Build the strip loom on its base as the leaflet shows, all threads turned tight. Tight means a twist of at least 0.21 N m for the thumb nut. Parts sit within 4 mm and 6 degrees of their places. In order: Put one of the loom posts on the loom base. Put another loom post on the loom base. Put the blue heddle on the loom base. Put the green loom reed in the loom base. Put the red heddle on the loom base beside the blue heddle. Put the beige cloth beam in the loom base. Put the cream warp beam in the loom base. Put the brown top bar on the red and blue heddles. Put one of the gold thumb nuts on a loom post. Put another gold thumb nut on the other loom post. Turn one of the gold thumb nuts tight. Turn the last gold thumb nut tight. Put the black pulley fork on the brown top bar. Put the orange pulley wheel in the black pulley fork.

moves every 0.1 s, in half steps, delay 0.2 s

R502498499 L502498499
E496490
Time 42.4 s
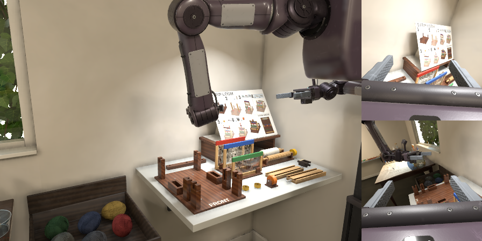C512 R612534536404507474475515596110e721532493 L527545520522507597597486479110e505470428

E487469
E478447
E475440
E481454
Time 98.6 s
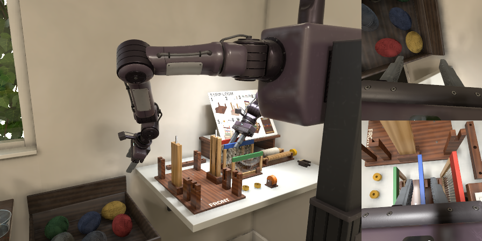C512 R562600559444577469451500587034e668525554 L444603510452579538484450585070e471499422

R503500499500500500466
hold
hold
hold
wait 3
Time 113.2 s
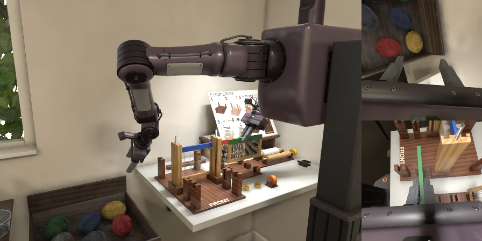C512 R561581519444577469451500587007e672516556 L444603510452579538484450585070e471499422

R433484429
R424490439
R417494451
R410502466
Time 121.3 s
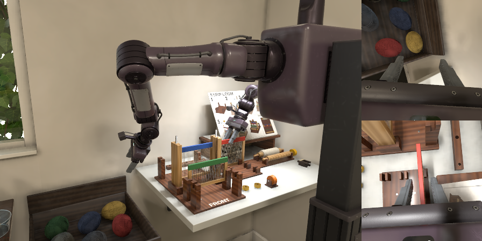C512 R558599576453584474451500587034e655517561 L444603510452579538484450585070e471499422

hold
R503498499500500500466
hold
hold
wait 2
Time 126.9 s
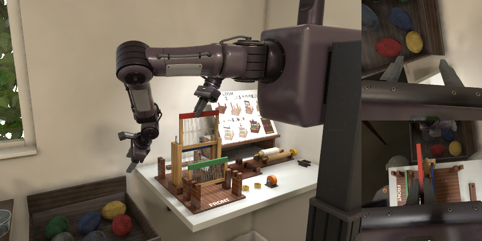C512 R513556514453584473451500587007e616497559 L444603510452579538484450585070e471500422

R504552500
R504552500
R503552497
R503554497
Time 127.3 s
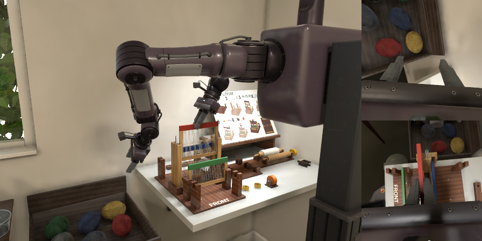C512 R513568514453584473451500587007e616504559 L444603510452579538484450585070e471500422

R504554500
R504552502
R504552500
R503550499
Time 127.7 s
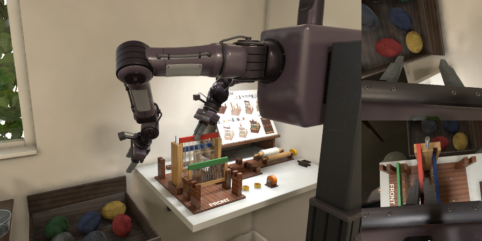C512 R514581514453584473451500587007e616510558 L444603510452579538484450585070e471500422

R503544499
R503530499
R504516500
R503506499
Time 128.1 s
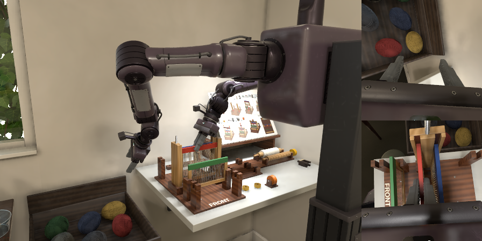C512 R514591514453584473451500587007e615515557 L444603510452579538484450585070e471500422

hold
hold
hold
R504502500500500500511
hold
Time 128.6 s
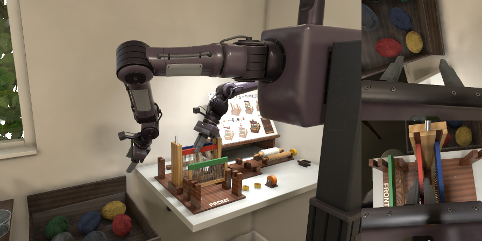C512 R513591514453584473451500587007e615515557 L444603510452579538484450585070e471500422

hold
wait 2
R501498498500500500500
R506484501
R512460503
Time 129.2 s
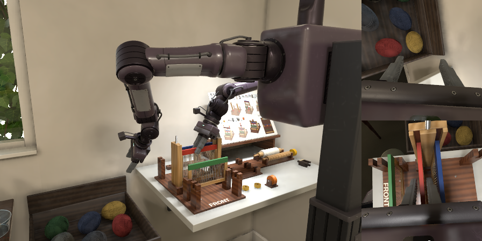C512 R514592514453584473451500587018e615515557 L444603510452579538484450585070e471500422

R504442500493510501500
R486438492480528502500
R469436486466544503500
R458434486458554501500
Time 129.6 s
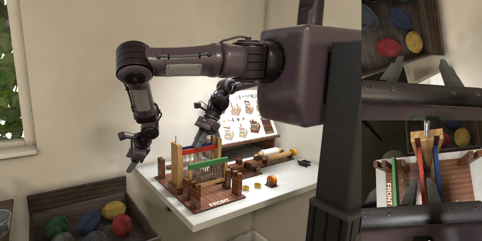C512 R514582514451583473456504590018e618513558 L444603510452579538484450585070e471500422

R457430492454560502500
R462430503451560503500
R469434515447560501500
R476436525445560500500
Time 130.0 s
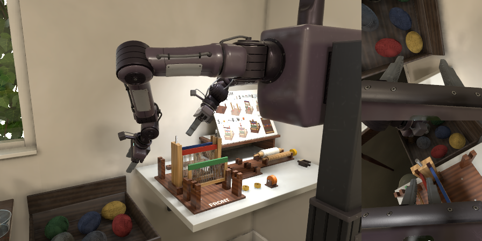C512 R504568512438572471496535594018e619518557 L444603510452579538484450585070e471500422

R480440535445558500500
R486444542444556500500
R492450549444556500500
R499456558442556499500
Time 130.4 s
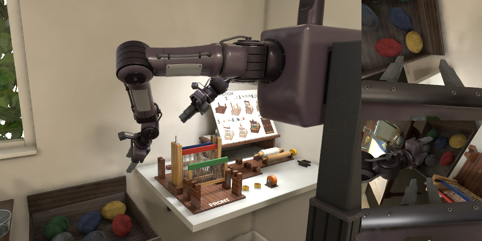C512 R499554519425561474533569564018e623525556 L444603510452579538484450585070e471500422

R504464565442556499500
R513470571442556499500
R519478576439554500500
R525486578439554500500
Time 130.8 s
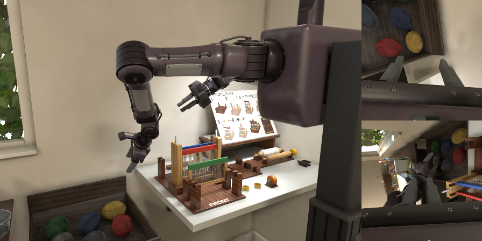C512 R499545535415551485552586502018e629531555 L444603510452579538484450585070e471500422

R532494582439554500500
R540500585439554500500
R548508586441554501500e539520491
R554514587440554502500
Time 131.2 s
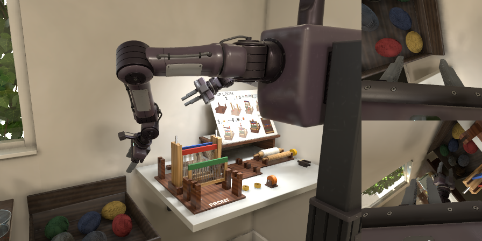C512 R505543553412548498540572443018e637538553 L444603510452579538484450585070e471500422

R559522585440554502500
R565530581442552503500
R570536576444552504500
R575540574446552505500
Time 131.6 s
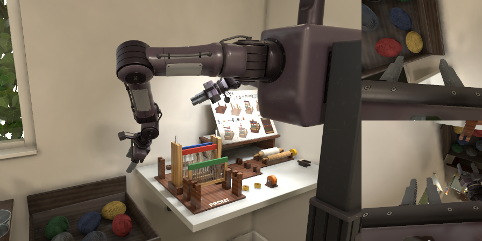C512 R518548572413548512507536407018e647543549 L444603510452579538484450585070e471499422

R578544566448552504500
R582546562450550505500
R585548556452548505500
R587552551455548504500
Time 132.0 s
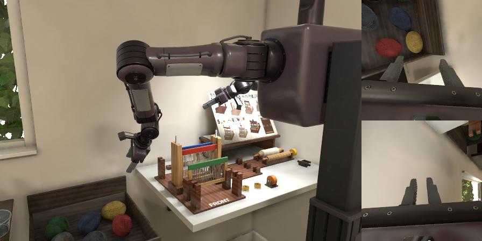C512 R535558588419553525468496405018e657548544 L444603510452579538484450585070e471500422

R589552545456550505500
R591554537458548506500
R593554532461546505500
R594554530462548503500
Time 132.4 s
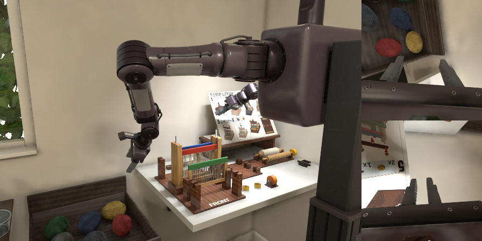C512 R552569597427560533440468426018e666551537 L444603510452579538484450585070e471500422

R596554524463548504500
R599556519465548505500
R599554512467546505500
R599552508467546505500e535500469
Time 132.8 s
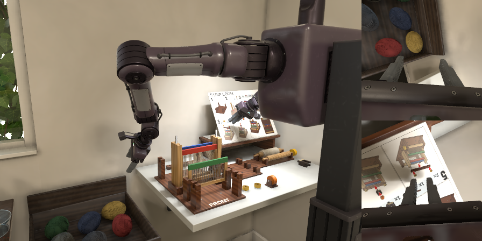C512 R573581604438568539421449465018e675553530 L444603510452579538484450585070e471500422

R600550502470548504500e535498469
R601550498472548503500
R603550494473546501500
R602548490473546501500
